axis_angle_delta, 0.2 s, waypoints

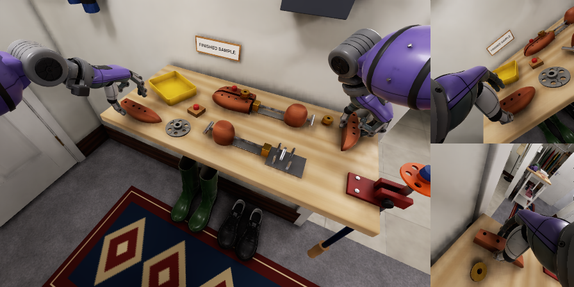R 628 -287 25, 11 2 -99, -23 -97 -5, 35, tips 15 19 125, 24 68 126, 6 70 126, -10 40 66. L 592 329 55, 19 -7 -98, -91 36 -20, 62, tips 15 -8 124, 24 -85 125, 6 -86 125, -10 -41 66. Base. Camera 178 14 406, 65 12 -75, 18 -98 0

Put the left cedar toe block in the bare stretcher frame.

right position: 0.0 0.0 0.0; gripper: 1.8; thumb: 0.1 1.8 -0.4; index: -0.1 -0.7 -0.2; middle: 0.0 -0.7 -0.3; ring: 0.0 0.0 -0.3
left position: 0.0 0.0 0.0; gripper: 6.2; thumb: 0.0 0.0 0.0; index: 0.0 0.1 0.0; middle: 0.0 0.0 0.0; ring: 0.0 0.0 0.0
base: 0.0 0.0 0.0
